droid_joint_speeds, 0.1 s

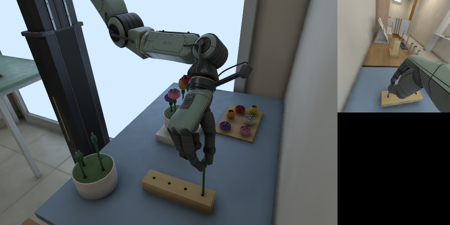R joints 20 39 55 -40 -79 107, 709 -378 159, 35 -18 -92, -46 -89 0, 0, tips 20 44 148, 22 71 150, 8 53 83, -13 48 73. Torso joints 732. Camera 802 -736 525, -37 76 -53, 91 41 -5

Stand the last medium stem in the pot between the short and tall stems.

[0.07, -0.31, 0.78, 0.06, -0.31, -0.35, 1.00, 0.000, 0.000, 0.000, 0.000, 0.000, 0.000, 0.000, 0.000, 0.000, 0.000, 0.000, 0.000, 0.000]
